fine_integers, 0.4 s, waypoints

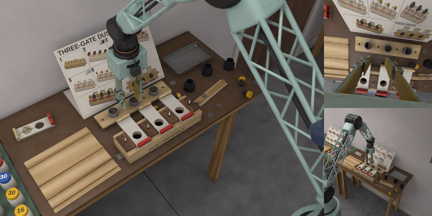R 829 126 125, -1 1 -100, -1 -100 -1, 57. Camera 69 573 1117, 50 -40 -77, -61 -79 1
82911,12613,12475,-31333,198,89,5699

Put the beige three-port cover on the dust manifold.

87852,8135,9341,-31413,187,-15,5698
